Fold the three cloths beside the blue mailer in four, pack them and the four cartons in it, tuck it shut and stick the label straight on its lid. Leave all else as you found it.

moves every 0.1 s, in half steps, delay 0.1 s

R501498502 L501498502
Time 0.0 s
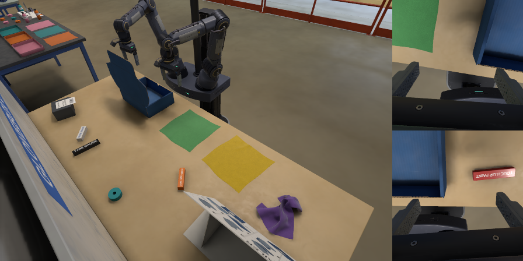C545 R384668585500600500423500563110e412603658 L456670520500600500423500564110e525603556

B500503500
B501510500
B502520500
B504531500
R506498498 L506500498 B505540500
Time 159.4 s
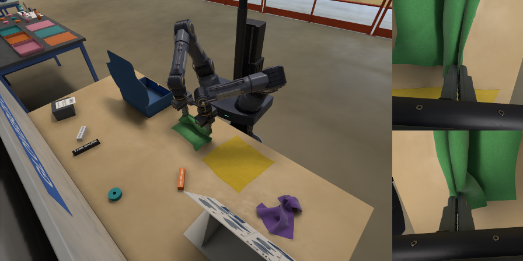C545 R475702487511599510426515435002e479608550 L506702453510599509575486565002e577627453

R518500522494502506500 L515500520494502506500
R518500522496502506500 L517500520496500506500e526490508
R517500520496502506500 L517502520496500506500
R517502520496500506500 L517506520
R517506520497500503500 L517508520497500503500
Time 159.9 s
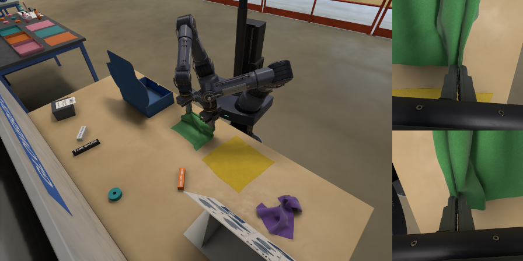C545 R480702492505600505424507435002e482604557 L510703458505600504576493565002e583623456

R519510519497500503500e514494510 L518512517497500503500
R519512519497500503500 L520514517497500503500
R520514517497500503500 L520514517497500505500
R518518517497500505500 L520516515497500505500
R518516515496500506500 L518516515497500503500
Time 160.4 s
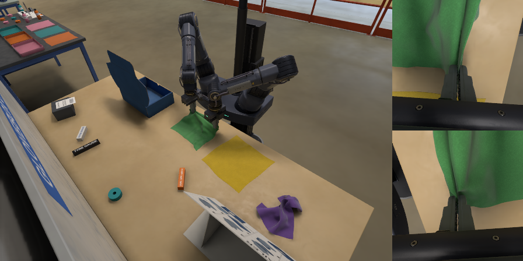C545 R485706496503600502424503435002e484603559 L515706462502600502576498565002e587621459

R518518515 L518516515497500503500
R518520517498500501500 L518518517
R519520519 L518522517
R516518518 L515518514
R513516513 L511512509
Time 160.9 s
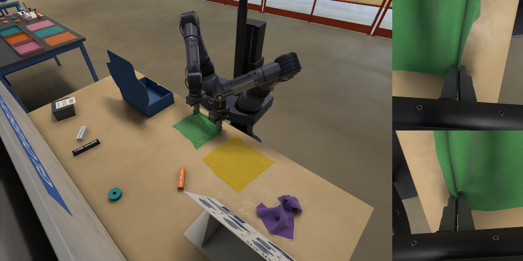C545 R490712501501600500424501435002e486602560 L520712466500600500576500565002e590619461

R506502506 L503496503501500497500
R498486501503500497500 L497480497503500495500
R492476496504500494500 L492474494504500494500
R489474493504500494500 L489474493504500494500
R489474491506500494500 L489476491506500492500
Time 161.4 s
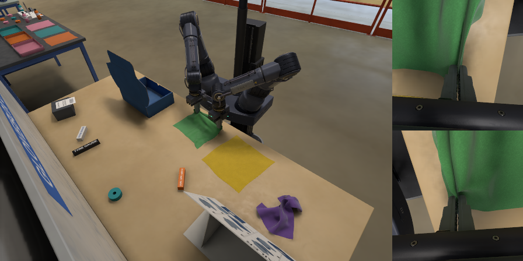C545 R490710500503600502424504435002e485602561 L519709465503600503576496565002e590620461

R486476490506500494500 L486476490506500492500
R486478488506500494500 L486480488506500492500
R484482489506500494500 L486482490506500494500
R484486489506500492500 L486486488506500494500
R486490488506500492500 L486490488504500492500
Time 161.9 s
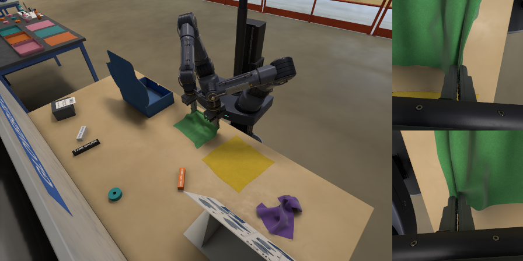C545 R485704496511599509425514436002e482604558 L515703461511599510575486564002e584623457

R484490489506500494500 L484492489504500492500
R484492489504500494500 L486492488504500494500
R486494488505500496500 L486494488505500496500e480520483
R486496490505500496500 L486496490503500497500e482518483
R489496491503500497500 L489496491501500496500
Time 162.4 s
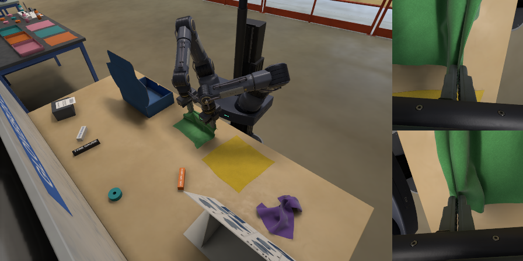C545 R481702493515598513426520436002e480606554 L511702458515598514574479564002e579626454

R490496495503500497500 L491496492501500496500
R492498494501500497500 L494498494501500497500
R494498496501500497500 L494498496502500499500
L496498499502500499500
R498500501 L498498501
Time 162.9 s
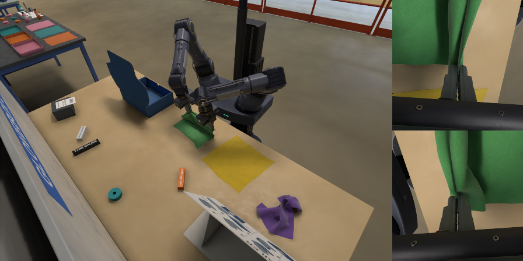C545 R479701491518597516426524437002e478607551 L509701456518597516574476563002e575629451

hold
hold
hold
R502500506 L503500503
R505502509499500503500 L504502507498500501500
R511504513496500506500 L511504513495502504500
